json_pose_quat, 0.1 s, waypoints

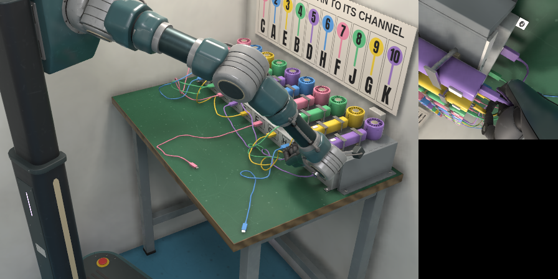R 424 -484 121, 56 80 21, 12 17 -98, 0, tips 16 41 107, 19 54 109, 7 45 63, -10 44 55, -22 42 51. Base. Camera -645 -1069 892, 64 54 -55, 65 -76 0
{"arm": {"position": [0.424, -0.484, 0.121], "rotation": [0.742, -0.600, 0.187, -0.232], "gripper": 0.000, "thumb": [0.016, 0.041, 0.107], "index": [0.019, 0.054, 0.109], "middle": [0.007, 0.045, 0.063], "ring": [-0.010, 0.044, 0.055], "little": [-0.022, 0.042, 0.051]}, "base": [0.000, 0.000, 0.000]}

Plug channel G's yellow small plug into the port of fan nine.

{"arm": {"position": [0.425, -0.482, 0.120], "thumb": [0.021, 0.061, 0.092], "index": [0.023, 0.034, 0.094], "ring": [-0.010, 0.044, 0.056], "little": [-0.022, 0.042, 0.050]}}
